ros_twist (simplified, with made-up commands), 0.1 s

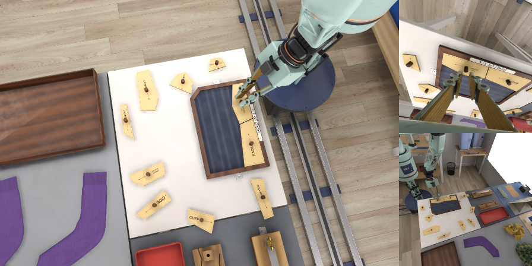R 606 43 63, 46 -14 -88, 29 96 1, 21. Base. Camera 1005 242 1033, -19 -20 -96, -77 64 2

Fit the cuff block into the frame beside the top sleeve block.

twist: {linear: {x: 0.141, y: 0.087, z: 0.039}, angular: {x: -0.03, y: 0.06, z: -0.26}}
gripper: {position: 0.030}
cmd_vel: {linear: {x: 0.000, y: 0.000}, angular: {z: 0.00}}
